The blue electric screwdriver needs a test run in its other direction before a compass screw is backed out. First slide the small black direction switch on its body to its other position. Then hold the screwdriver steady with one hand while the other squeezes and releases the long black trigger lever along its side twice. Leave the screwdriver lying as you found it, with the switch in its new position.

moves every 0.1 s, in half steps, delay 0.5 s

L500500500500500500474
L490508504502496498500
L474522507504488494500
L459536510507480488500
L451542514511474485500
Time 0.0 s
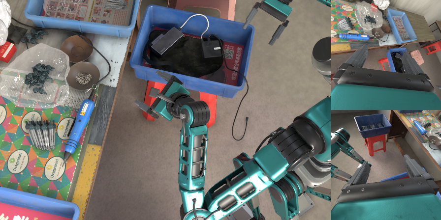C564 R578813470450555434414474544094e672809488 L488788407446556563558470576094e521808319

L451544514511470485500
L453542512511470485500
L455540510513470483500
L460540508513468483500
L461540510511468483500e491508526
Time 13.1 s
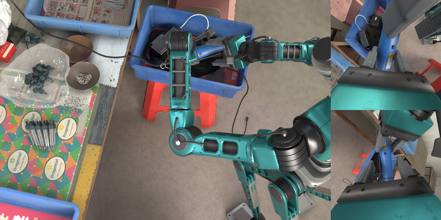C564 R539816456433564539465427559063e630823461 L525828461525590536529529409047e516813376

R503520522
R499514514
R500508508
R502504504
hold
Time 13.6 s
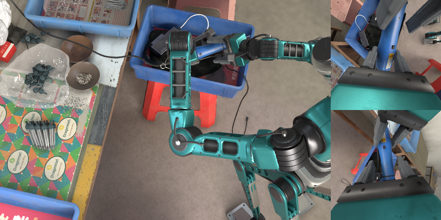C564 R541822463433563539466427559063e635826463 L525828461525590536529529409047e516813376

hold
R500498500500500502471
hold
R500500500
hold
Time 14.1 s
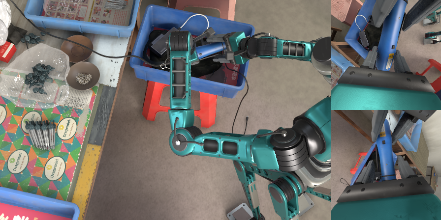C564 R541824466433563539466427559063e638828463 L525828461525590536529529409047e516813376

hold
hold
R500498500500502500513
hold
hold
hold
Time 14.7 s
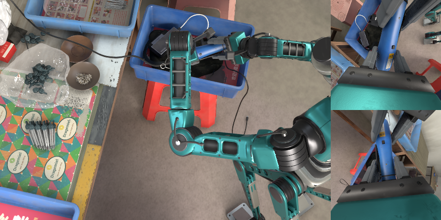C564 R541824466433563539466427559042e639828463 L525828461525590536528529408047e516813376

hold
hold
R500500500500500500480
hold
hold
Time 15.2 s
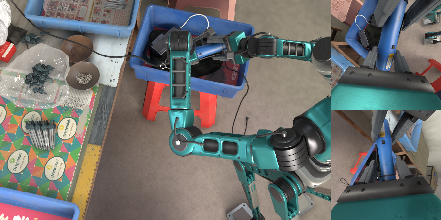C564 R541824466433564539466427560054e638828463 L525828461525590536529529409047e516813376

hold
R500500498
hold
R500498500500502502522
hold
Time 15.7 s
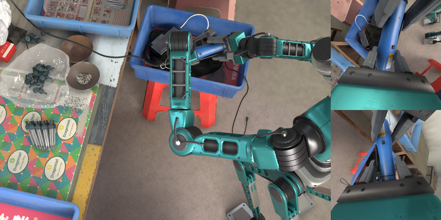C564 R541824466433563539466427560049e638828463 L525828461525590536529529409047e516813376

hold
R500500500 L500498500500496494500
L500498498
hold
hold
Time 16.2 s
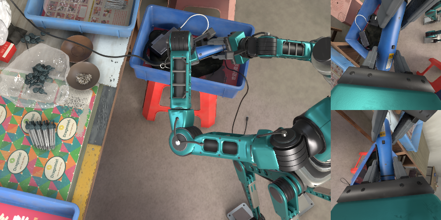C564 R541824465434564538465428560041e638827463 L525828461524590536527529408047e516812376

hold
hold
L500496500502500500500
hold
L500498500500500500500
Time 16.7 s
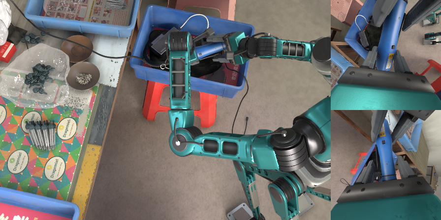C564 R541824465433563539466427560063e638828463 L525828461525590536529528409047e516813376

hold
hold
hold
R506490490e500494506
R515476481
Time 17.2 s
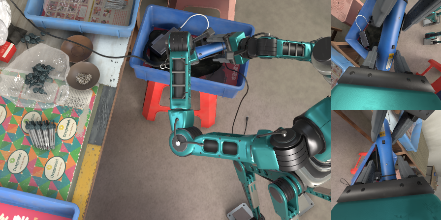C564 R541824465433563539466427560063e638828463 L525828461525590536529529409047e516813376

R528458467500498500500 L502496498
R540448460498496500500 L498496498
R561450483494494500500 L481498489500508502500
R576460510492490500500e539502528 L461498482498516508500
R567476523492490500500e545502530 L447500475495524512500
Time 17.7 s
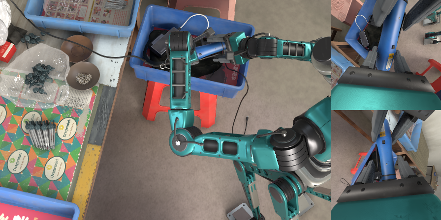C564 R542824465433563539466427560063e638827464 L525828461525590536529529409047e516813376

R549488522494494500500e537502520 L439504471493530514500
R525496513e520502509 L435504469493532516500
Re504500502 L439504471493532516500
L443504471493532516500
R500498500 L445504473493532516500
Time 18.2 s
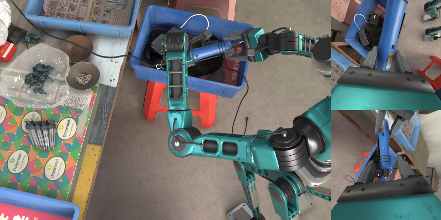C564 R555812460431564533463430561063e641827466 L521828459524591534522529407047e515811375

L447506475493532516500
L449506476493532516500
L451506476493532516500
L453506478493532516500
L453506480493532518500
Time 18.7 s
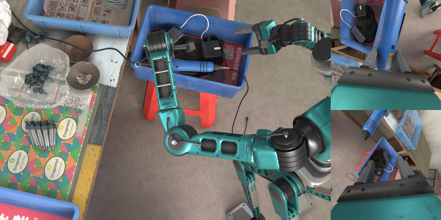C564 R562810463430565530462431562063e646827469 L504830451519596521488523403047e512805374

L451506480493532518500
L453506478493532516500
L453506478493532516500
L455506480491534516500
L455508480491532516500
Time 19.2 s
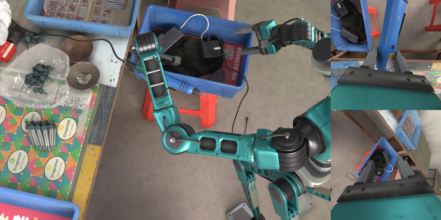C564 R562810463430565530462431562063e646827469 L490833444508599510455512411047e510800373

L453508482493532516500
L453508480493532516500
L453508480493532516500
L453510482493532518500
L455512482493532518500
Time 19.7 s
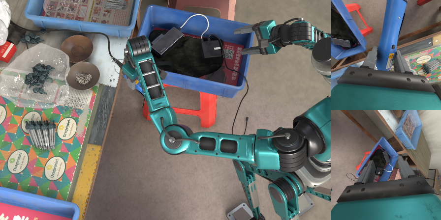C564 R562810463430565530462431562063e646827469 L477835439493600503428497430046e509797371

L455514480491532516500
L451514480491532516500e497492482
L451516482493534518500
L451516482493534518500
L451520482493532516500
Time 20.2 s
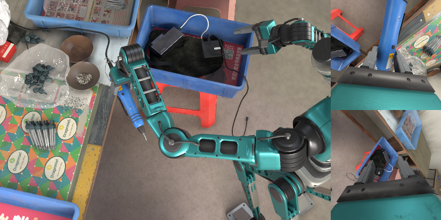C564 R562810463430565530462431562063e646827469 L463839433478598501412481457046e508796368

L447524479493532518500
L447528481493532518500
L447538481491532518500
L449544482493530516500
L461546484495520512500
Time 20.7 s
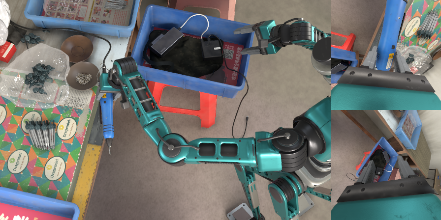C564 R562810463430565530462431562063e646827469 L450844428463593504407464489046e507796362

L472542491498510506500
L484534497
L492526498
L498516500
L500508500
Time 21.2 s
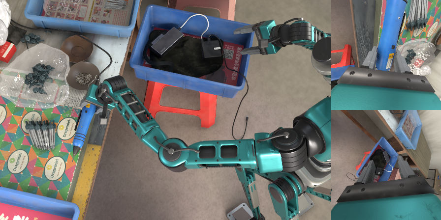C564 R562810463430565530462431562063e646827469 L435855423452587512415451520046e508799360

L500502500
L500502500
L500500500500500500500
L502500500
hold
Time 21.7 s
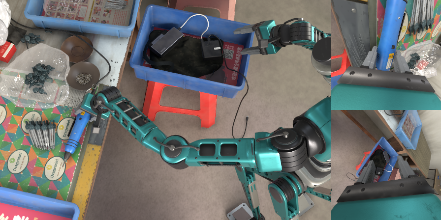C564 R562810463431565530462431562063e646827469 L430864421451586513417449524046e509802364

hold
hold
hold
L498500502502500500510
L498500502502500500509
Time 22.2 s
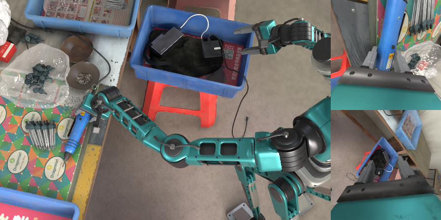C564 R562810463430565530462431562063e646827469 L430865421450586512418449524046e509803364

hold
L500498500
L506490498500500500500
L512480497500500500524
L520460493
L528442491
L534426492
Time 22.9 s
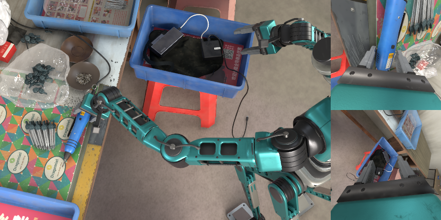C564 R562810463430565530462431562063e646827469 L430864422450585513418448524055e509803364

L536416492
L537410490e492460460
L535414490
L528430493
L520450497
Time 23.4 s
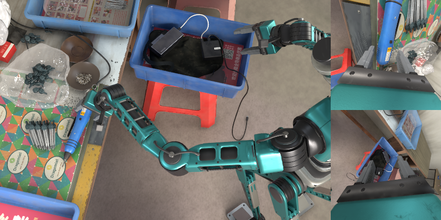C564 R562810463430565530462431562063e646827469 L434856420449585513418448524066e508800356

L508472498
L502492498
hold
hold
hold
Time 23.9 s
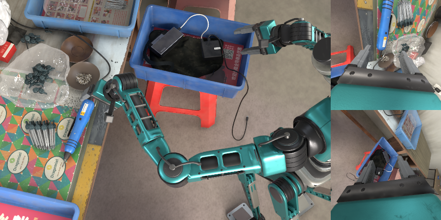C564 R562810463430565530462431562063e646827469 L444834418449585513418448524079e506791346

hold
hold
hold
hold
hold
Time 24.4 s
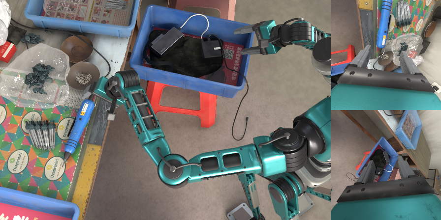C564 R562810463430565530462431562063e646827469 L445830418450585513418448524079e506790345

hold
hold
hold
hold
hold
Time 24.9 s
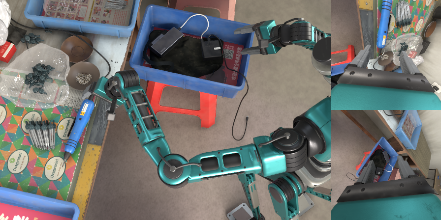C564 R562810463430565530462431562063e646827469 L445830418450585513418448524079e506790345

done
